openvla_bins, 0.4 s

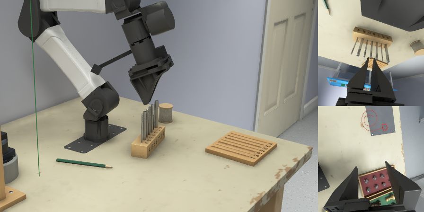R -296 186 705, 38 84 38, 79 -8 -61, 75. L -33 -17 1285, 36 91 21, 27 -32 91, 13. Camera 544, 3 -94 -34

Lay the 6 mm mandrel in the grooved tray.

128 128 128 128 128 128 255 129 130 127 130 122 132 45
